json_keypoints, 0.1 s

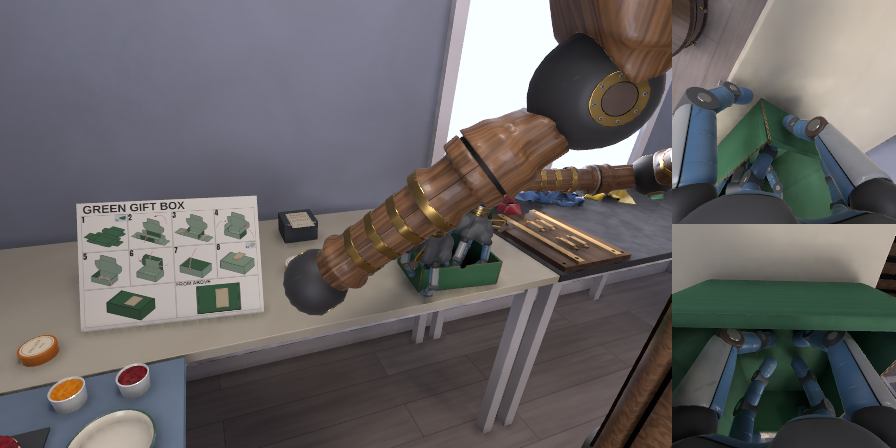R 554 -51 25, 3 20 -98, -63 76 14, 39, tips 0 -29 178, 30 0 179, 0 30 179, -30 0 179. L 528 111 52, 37 -5 -93, 14 99 0, 4, tips 0 11 181, 70 0 179, -3 -13 175, -103 2 174. Base. Camera -239 662 632, 84 -32 -44, -34 -94 4
{"right": {"points": [551.2, -74.4, 142.7, 573.1, -73.5, 21.1, 535.8, -28.4, 29.1], "thumb": [0.0, -29.0, 178.4], "index": [29.8, 0.0, 178.7], "middle": [-0.1, 29.7, 178.8], "ring": [-29.9, 0.1, 179.1]}, "left": {"points": [483.4, 117.6, 163.1, 529.2, 123.3, 51.7, 525.8, 99.6, 51.7], "thumb": [0.0, 10.9, 180.7], "index": [69.8, -0.3, 179.0], "middle": [-3.2, -12.6, 175.1], "ring": [-102.9, 1.7, 173.7]}, "base": [0.0, 0.0, 0.000]}

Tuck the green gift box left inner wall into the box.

{"right": {"points": [550.2, -76.4, 127.7, 574.1, -77.5, 5.3, 531.4, -25.7, 15.3], "thumb": [0.0, -37.8, 182.0], "index": [61.8, -2.1, 187.6], "middle": [-0.1, 30.2, 178.9], "ring": [-29.8, 0.0, 179.1]}, "left": {"points": [501.5, 119.1, 146.2, 527.7, 127.1, 28.9, 525.3, 107.1, 28.8], "thumb": [0.0, 9.7, 175.7], "index": [70.1, -0.3, 179.1], "middle": [-1.6, -3.9, 170.5], "ring": [-82.6, 11.0, 179.3]}, "base": [0.0, -0.1, 0.000]}
